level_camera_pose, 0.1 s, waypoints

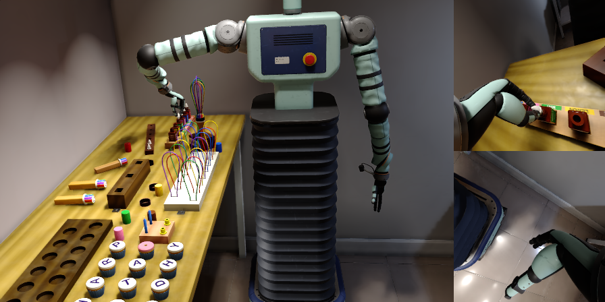R 561 1034 1859, -31 70 -64, 34 72 61, 81, tips 13 -10 103, 18 89 104, 3 90 105. L -259 665 2129, -4 98 -18, -79 -14 -60, 2, tips 13 -29 104, 14 -48 105, 5 -38 53. Base. Camera 1588, -2 37 93, 100 6 0
R640758715469570436534572561081t500500500i500500500m500500500 L435666782496598482421486440002t500500500i500500500m500500500 B500500500

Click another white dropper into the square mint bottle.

R641758715469570435534572561081 L435666782497599485421488440000t501489497i501510497
